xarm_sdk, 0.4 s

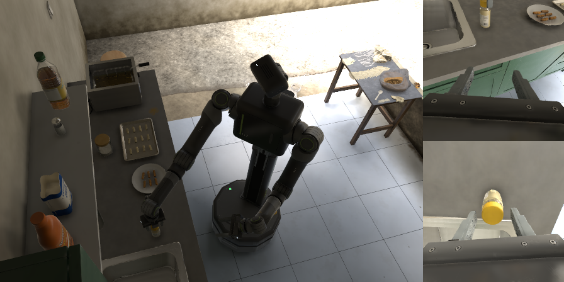R 693 -265 105, 0 0 -100, -80 60 0, 60. L 542 23 123, 28 -79 -54, -94 -34 0, 68. Camera 1189 291 1779, -53 -28 -80, -50 87 3
right.set_servo_cartesian([693.1, -264.5, 105.2, 179.8, -0.2, -126.7])
right.set_gripper_position(463)
left.set_servo_cartesian([541.9, 22.7, 122.7, 179.8, -57.4, -70.2])
left.set_gripper_position(526)

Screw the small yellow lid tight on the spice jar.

right.set_servo_cartesian([679.7, -264.2, 151.5, 186.4, 4.1, -126.4])
left.set_servo_cartesian([541.5, 22.6, 122.8, 179.8, -57.4, -70.2])
